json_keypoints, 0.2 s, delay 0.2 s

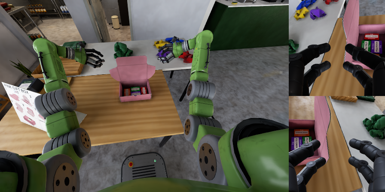R 719 -204 1103, 37 76 -54, 92 -24 30, 49, tips 18 -36 147, 18 29 147, -18 29 147, -18 -29 147. L 718 209 1103, 37 -76 -54, -92 -24 -30, 24, tips 18 21 146, 18 -19 146, -18 -19 146, -18 20 146. Base. Camera 108 -9 1479, 59 -7 -81, -12 -99 0
{"right": {"points": [674.9, -295.1, 1166.9, 687.4, -195.8, 1092.2, 751.4, -212.3, 1112.9], "thumb": [18.1, -35.9, 146.8], "index": [18.4, 29.3, 146.9], "middle": [-18.4, 29.5, 146.8], "ring": [-18.4, -29.2, 146.6]}, "left": {"points": [673.5, 299.9, 1167.5, 697.6, 203.6, 1096.6, 738.4, 214.3, 1109.7], "thumb": [18.1, 21.2, 146.0], "index": [18.4, -19.0, 145.7], "middle": [-18.4, -18.8, 145.8], "ring": [-18.4, 19.7, 145.6]}, "base": [0.0, 0.0, 0.000]}

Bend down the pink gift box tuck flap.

{"right": {"points": [690.0, -236.5, 1159.6, 707.9, -131.5, 1099.4, 752.4, -145.2, 1107.3], "thumb": [18.1, -23.5, 145.4], "index": [18.4, 15.9, 144.8], "middle": [-18.4, 16.1, 144.8], "ring": [-18.4, -16.3, 144.6]}, "left": {"points": [688.1, 241.1, 1159.7, 707.3, 136.6, 1099.0, 751.9, 151.0, 1106.9], "thumb": [18.1, 21.8, 146.9], "index": [18.4, -21.7, 146.7], "middle": [-18.4, -21.6, 146.9], "ring": [-18.4, 21.6, 146.6]}, "base": [0.0, 0.1, 0.000]}
